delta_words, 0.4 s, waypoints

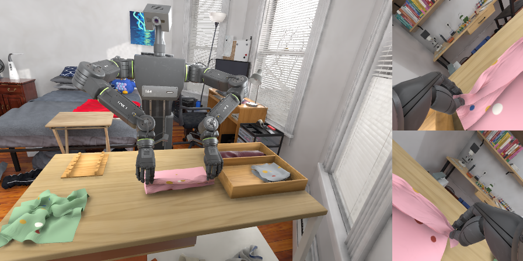R -129 440 589, 1 100 -8, 25 -8 -96, 0, tips 13 31 104, 18 43 106, 3 44 107, -11 38 102, -23 40 92. L 88 444 646, 2 100 -8, -25 8 97, 0, tips 14 -36 103, 19 -47 106, 5 -44 105, -11 -38 102, -23 -40 92. Base. Camera 499, 3 37 93, 100 -8 0

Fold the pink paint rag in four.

R left 7 up 1 away 27 tipaway 2t505539475i496475486m501485492r500500500 L left 7 up 2 away 26 tipaway 2 tipleft 1t505466477i497526487m499510494r500500500l500500500
